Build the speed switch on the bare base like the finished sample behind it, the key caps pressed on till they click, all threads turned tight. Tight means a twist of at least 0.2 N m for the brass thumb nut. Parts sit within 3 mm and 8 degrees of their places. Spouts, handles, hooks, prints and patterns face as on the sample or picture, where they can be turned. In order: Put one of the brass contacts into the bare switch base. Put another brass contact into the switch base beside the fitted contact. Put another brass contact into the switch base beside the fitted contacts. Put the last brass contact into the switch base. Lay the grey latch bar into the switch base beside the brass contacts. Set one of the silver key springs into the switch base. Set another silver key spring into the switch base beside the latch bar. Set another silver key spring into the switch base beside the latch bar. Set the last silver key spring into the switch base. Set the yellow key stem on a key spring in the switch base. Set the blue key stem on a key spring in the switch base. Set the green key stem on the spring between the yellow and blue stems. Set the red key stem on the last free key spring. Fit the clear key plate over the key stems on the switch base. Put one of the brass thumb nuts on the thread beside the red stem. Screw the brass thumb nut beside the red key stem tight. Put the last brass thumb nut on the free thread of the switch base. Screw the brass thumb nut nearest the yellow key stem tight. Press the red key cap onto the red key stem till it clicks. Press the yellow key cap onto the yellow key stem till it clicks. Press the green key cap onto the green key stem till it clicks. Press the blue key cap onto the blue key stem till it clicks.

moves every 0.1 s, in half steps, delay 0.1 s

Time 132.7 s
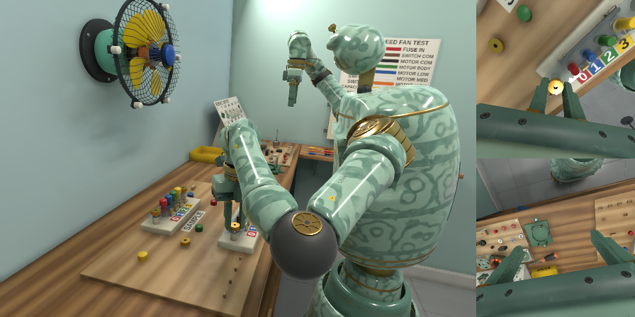C518 R554535525501600500473500404110e594508578 L505597401501600500598499518023e527563336

L500500500499522502510
hold
hold
hold
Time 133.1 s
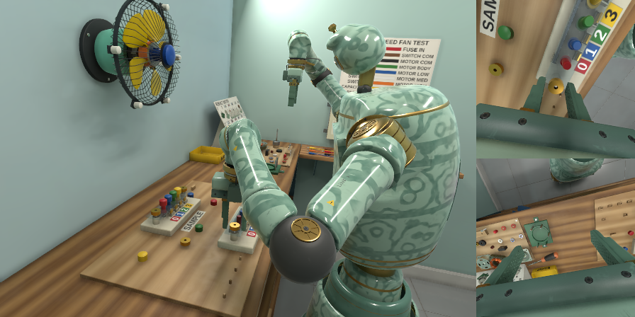C518 R554535525501600500473501404110e594508578 L504597401500600500599500490033e527564336

L502498501500492500500
L502498501500452500500
L500500500500408500500e498480493
L501500498502390501500
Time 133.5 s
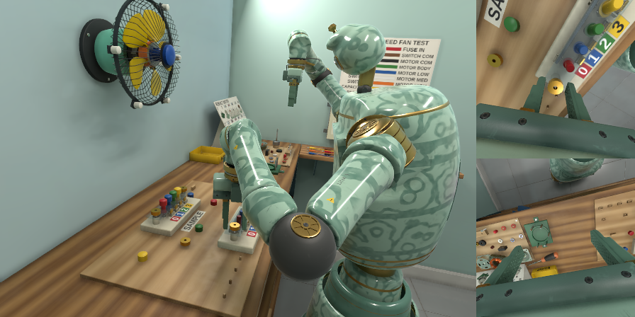C518 R554535525501600500473501404110e594508578 L505597401500600500599500515033e527563336

L501498498502388501500
L500498500500388500500
L500498500500386500500
L502498501502386501500
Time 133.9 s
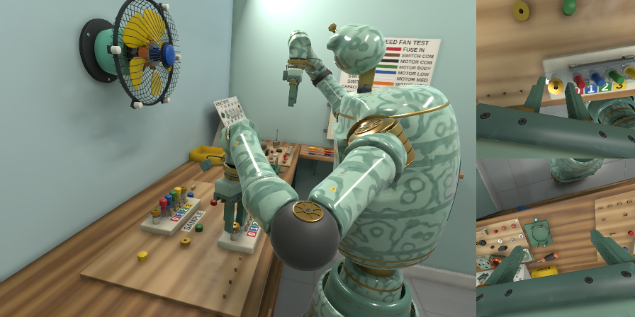C518 R554535525501600500473501404110e594508578 L504597401500600499552500585033e526557334

L502498501502388501500e501488496
L500500500502388501500
L500500500502386499500
L500498500501386498500
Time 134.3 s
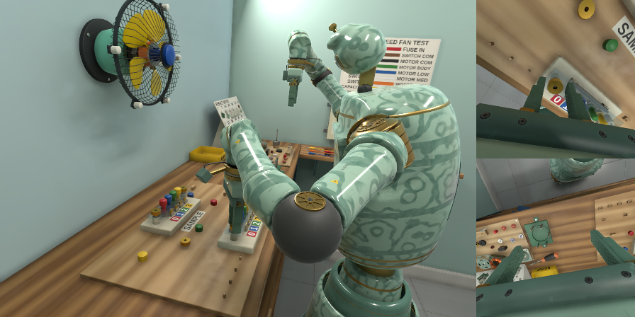C518 R554535525501600500473501404110e594508578 L505597401500600500468500595033e526554333

L500498500500386500500
L502498501500386500500
L502498499502388501500
L502500499502388501500
